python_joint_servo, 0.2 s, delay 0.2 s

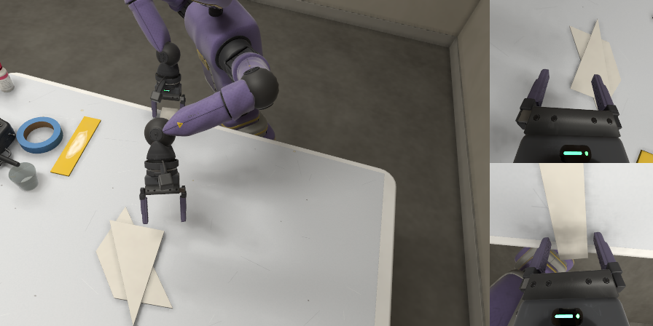R joints 147 0 -123 131 -99 32 -103, 273 68 14, 19 29 -94, 83 -55 0, 68. L joints -12 130 11 99 75 -68 -79, 429 427 117, 28 65 -71, 92 -40 0, 68. Torso joints 154. Camera 536 824 873, -35 -47 -81, -86 49 9
right.servo_j([2.559, -0.007, -2.138, 2.294, -1.723, 0.565, -1.797])
right.gripper.move(0.068)
left.servo_j([-0.215, 2.263, 0.184, 1.736, 1.313, -1.193, -1.371])
left.gripper.move(0.068)
torso.move(0.154)

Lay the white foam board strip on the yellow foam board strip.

right.servo_j([2.557, -0.010, -2.139, 2.295, -1.730, 0.567, -1.790])
right.gripper.move(0.054)
left.servo_j([-0.213, 2.262, 0.183, 1.736, 1.312, -1.193, -1.372])
